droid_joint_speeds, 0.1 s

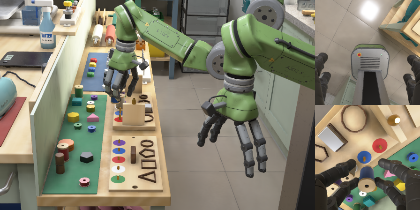R joints 52 -5 27 93 125 139 54, 325 -517 92, 5 -10 -99, 94 35 1, 36, tips 18 -26 146, 18 26 147, -18 18 147, -18 -21 147. L joints -27 -37 84 64 121 146 -121, 387 38 162, 0 0 -100, 0 -100 0, 126, tips 18 74 147, 18 -74 147, -18 -74 147, -18 74 147. Torso joints 759. Base. Camera 1023 626 636, -55 -74 -40, -81 58 4

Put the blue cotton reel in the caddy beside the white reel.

[-0.01, -0.06, 0.01, 0.05, 0.00, 0.00, 0.01, 0.71, 0.000, 0.000, 0.000, 0.000, 0.000, 0.000, 0.000, 0.000, 0.000, 0.000, 0.000, 0.000, 0.00, 0.00, 0.00, 0.00, 0.00, 0.00, 0.00, 0.00, 0.000, 0.000, 0.000, 0.000, 0.000, 0.000, 0.000, 0.000, 0.000, 0.000, 0.000, 0.000, 0.000, 0.000, 0.000, 0.00]
